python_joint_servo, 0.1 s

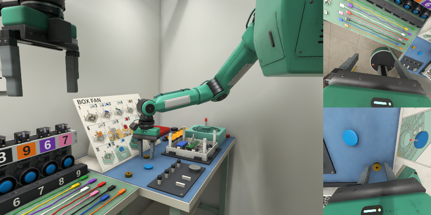R joints 34 41 -59 92 50 -80 -45, 535 -268 17, 0 0 -100, 100 -4 0, 42. L joints 67 48 -64 114 79 -103 61, 529 229 322, 0 0 -100, 0 -100 0, 110. Torso joints 792. Base. Camera 228 511 336, 29 -95 -13, -96 -30 1
right.servo_j([0.596, 0.722, -1.036, 1.605, 0.876, -1.404, -0.789])
right.gripper.move(0.042)
left.servo_j([1.172, 0.837, -1.124, 1.983, 1.380, -1.803, 1.064])
left.gripper.move(0.110)
torso.move(0.792)
base.move(0.000, 0.000, 0.000)

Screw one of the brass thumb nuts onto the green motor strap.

right.servo_j([0.594, 0.721, -1.038, 1.602, 0.874, -1.400, -0.790])
